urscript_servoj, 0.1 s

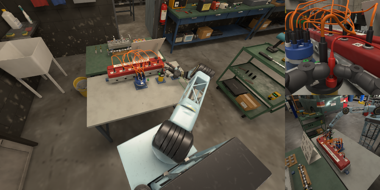R joints 61 87 14 54 67 90 -45, 735 -469 136, 68 74 -1, 74 -67 -5, 4, tips 0 -16 158, 30 116 164, 0 11 160, -30 113 166. Torso joints 631. Base. Camera 5 170 973, 53 -27 -81, -45 -89 0
servoj([1.0582, 1.5148, 0.2480, 0.9397, 1.1756, 1.5727, -0.7914])
rq_move(248)
set_thumb([0.000, -0.016, 0.158])
set_index([0.030, 0.116, 0.164])
set_middle([0.000, 0.011, 0.160])
set_ring([-0.030, 0.113, 0.166])
set_torso([0.631])
set_base([0.000, 0.000, 0.0000])

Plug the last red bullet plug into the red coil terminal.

servoj([1.0585, 1.5150, 0.2484, 0.9394, 1.1752, 1.5729, -0.7891])
rq_move(246)
set_thumb([0.000, -0.017, 0.158])
set_index([0.030, 0.118, 0.163])
set_middle([0.000, 0.012, 0.160])
set_ring([-0.030, 0.114, 0.165])
set_base([0.000, 0.000, 0.0001])
